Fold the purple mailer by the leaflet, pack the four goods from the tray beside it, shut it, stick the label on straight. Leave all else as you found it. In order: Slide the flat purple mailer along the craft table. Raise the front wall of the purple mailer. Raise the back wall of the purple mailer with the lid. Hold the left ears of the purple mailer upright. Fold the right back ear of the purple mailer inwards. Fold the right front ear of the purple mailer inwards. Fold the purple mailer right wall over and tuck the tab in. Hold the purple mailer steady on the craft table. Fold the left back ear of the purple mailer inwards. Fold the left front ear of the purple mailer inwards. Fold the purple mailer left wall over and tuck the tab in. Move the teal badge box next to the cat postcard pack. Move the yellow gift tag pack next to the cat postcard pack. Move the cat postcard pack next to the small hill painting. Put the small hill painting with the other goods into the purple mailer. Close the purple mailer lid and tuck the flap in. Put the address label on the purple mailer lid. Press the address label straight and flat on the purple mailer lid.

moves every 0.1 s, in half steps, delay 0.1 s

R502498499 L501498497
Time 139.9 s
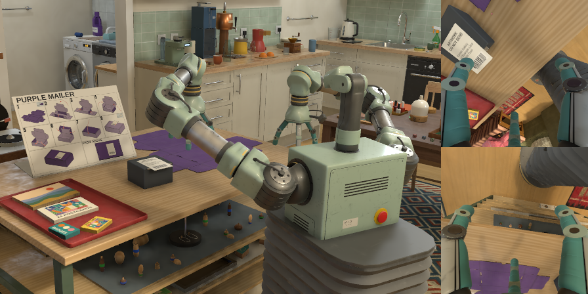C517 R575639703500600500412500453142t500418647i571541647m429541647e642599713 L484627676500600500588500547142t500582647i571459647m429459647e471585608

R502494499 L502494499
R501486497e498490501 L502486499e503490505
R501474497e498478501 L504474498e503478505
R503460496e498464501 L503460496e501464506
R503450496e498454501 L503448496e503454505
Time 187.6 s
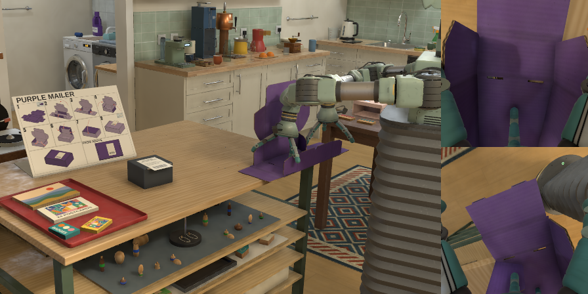C517 R619661796508600503488504401142t500392627i595555629m406555630e669597834 L567665741487598483401489512142t500611626i600445625m441465646e581586685

R474494481500518500500m497502497 Lt500498501i496500503m485493496
R516484510500490500500
R546468538500468500500m495502496
R557452555500458500500m496501496 Lt500503499i502495496m500502503
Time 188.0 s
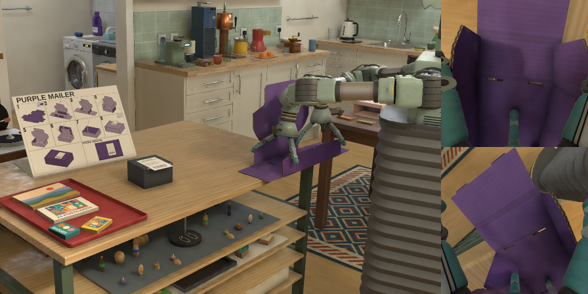C517 R615660793508600503480505402142t500392627i595555629m405556629e668596834 L567665741487597482401489513142t500609627i598447628m438463644e581586685

R557436561500456500500 Li501492495m505505505
R563432559500458500500 Li500492496m506506506
R580450540500462500500m498501499 Lt500502500i498495499m506507505
R602478519499466498500m498501499 Li499499500
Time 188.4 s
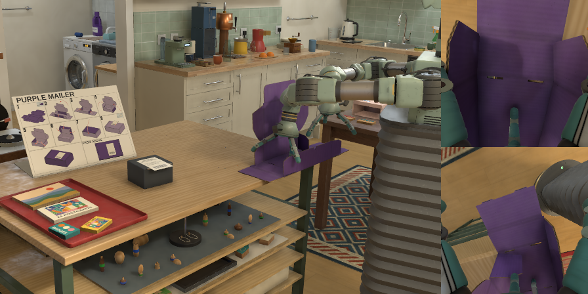C517 R624652802507600505502505400142t500392627i595555629m406554630e677589839 L568664742487598483401489513142t500613625i598440625m442466647e581586685

R616498503499468498500 Lt500498502i500503501m500505503
R621512494499468498500m501499501
R611528479499472498500
R592544461499478498500
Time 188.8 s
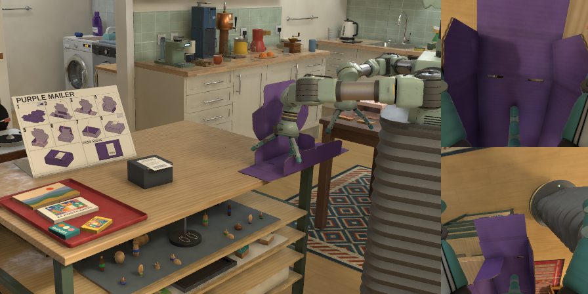C517 R645650805506600506524504403142t500392627i595555629m404555629e697587845 L568664742487598483401489512142t500614625i597441626m443467648e581586685

R551560443 Lt500497502i502503500m491495498
R510564442 Lt500496502i503504500m486492495
R474550483 Lt500495503i503506500m483490494
R454526535500500500500 Lt500495503m480490493
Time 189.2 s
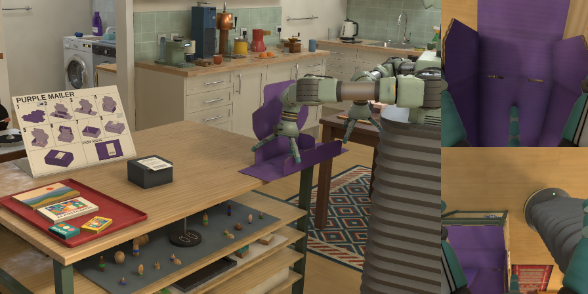C517 R653658797506600506531504405142t500392627i595555629m404555629e697592844 L568664741487598483401489512142t500612626i599443625m442466647e581586685

R433508560 Li497504503m482492494
R414500556 Lt500499502i494501505m485495496
R396498524
R393498493m500499500
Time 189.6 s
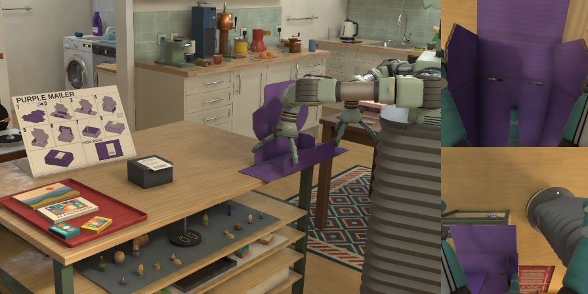C517 R644662803506600506532504405142t500392627i595555629m405556629e694593844 L567665741486597482401488512142t500610627i597448629m439464644e581586685

R403498453e396504467 Lt500501499i502493495m502503504
R424498423 Li502491494m506506505
R459498402m497500498 Li501491495m506507505
R487496402m497500497 Lt500501500i503494495m505508505
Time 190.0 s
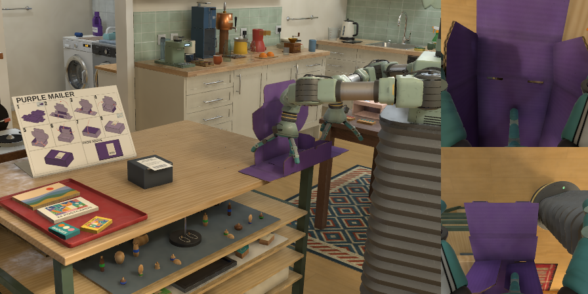C517 R626662797506600506531504405142t500392627i595555629m406554630e674594837 L567665742487598483401489513142t500612626i596441627m442465646e581586685

R498488453m497501497 Li504499496m504508505
R498478514 Lt500500501i503506500m502508504
R499462560
R510448573m497503497
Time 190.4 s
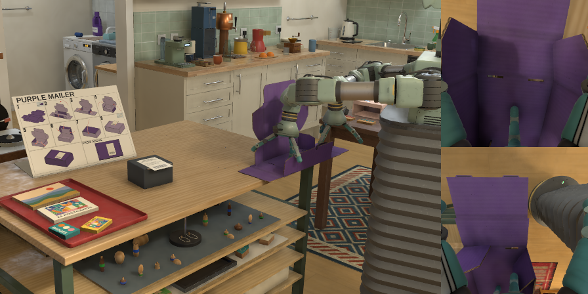C517 R626660791506600507531504405142t500392627i595555629m405553630e672593836 L568664742487598484401489512142t500614625i598442625m443467648e581586685

R516432563m497503497
R520426548m499501499
R515444526m502500501
R508468512
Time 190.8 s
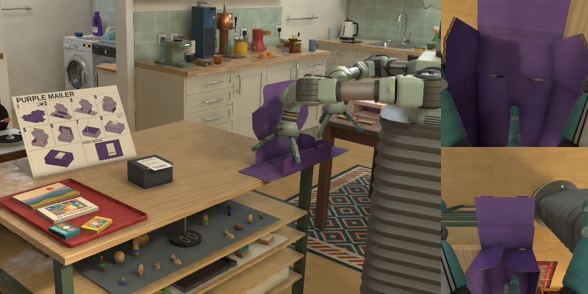C517 R628649801505600506531504405142t500392627i595555629m403556627e680585841 L568664742488598483401489512142t500614624i598445627m444468648e581586685

Rm501500501
hold
hold
hold
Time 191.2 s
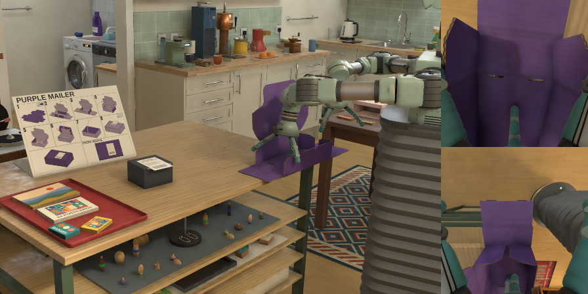C517 R629647802506600506531504405142t500392627i595555629m404556628e681584841 L568664742488598483401490512142t500614624i598445627m443468649e581586685

R517506508500480500500
R536514516499458503500
R553520524499442503500
R558522526498438505500
